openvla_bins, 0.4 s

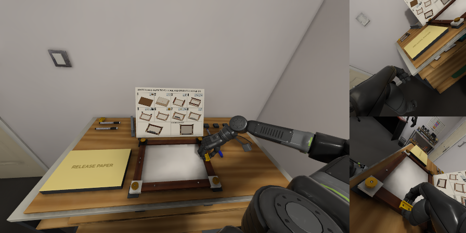R 161 203 586, -8 82 57, -99 -1 -12, 13, tips 15 32 124, 23 60 124, 6 60 124, -10 43 56, -22 42 51. L -533 306 204, -6 82 57, 1 57 -82, 51, tips 15 -13 124, 24 -80 126, 6 -80 126, -10 -40 66, -21 -39 60. Base. Head -38 30. Camera 536, 6 -82 -56

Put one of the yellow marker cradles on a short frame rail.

128 122 124 129 130 129 0 128 124 131 128 129 129 128 129 129 128 128 128 128 128 128 129 128 128 128 128 128 136 128 128 128 128 128 128 128 128 128 128 128 128 128 128 128 128 128 128 128 128
